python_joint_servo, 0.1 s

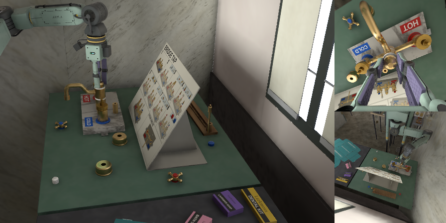R joints -89 96 77 120 -102 -98 -7, 585 192 896, 0 0 -100, 44 90 0, 30. Torso joints 619. Base. Camera 504 -1125 1456, 22 86 -46, 97 -24 2
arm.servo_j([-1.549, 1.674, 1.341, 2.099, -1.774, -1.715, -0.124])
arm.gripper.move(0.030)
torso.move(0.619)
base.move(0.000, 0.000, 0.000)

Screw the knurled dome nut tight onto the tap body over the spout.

arm.servo_j([-1.545, 1.665, 1.339, 2.097, -1.768, -1.720, 0.355])
arm.gripper.move(0.020)
torso.move(0.620)
